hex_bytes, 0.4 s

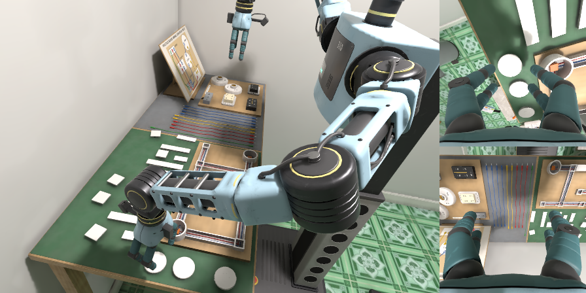R 100 297 976, 0 100 0, -15 0 -99, 112, tips 19 -66 131, 19 66 131, -19 66 131, -19 -66 131. L -94 592 330, 1 100 1, 46 -1 89, 55, tips 18 36 131, 19 -35 131, -19 -35 131, -19 35 131. Base. Camera 658, 6 62 79, 99 -10 0

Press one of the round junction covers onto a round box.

8008008008008008000008008008008008008008008008008008008008067D88338007FC7B4827800800800800800800800800800800800800800800800
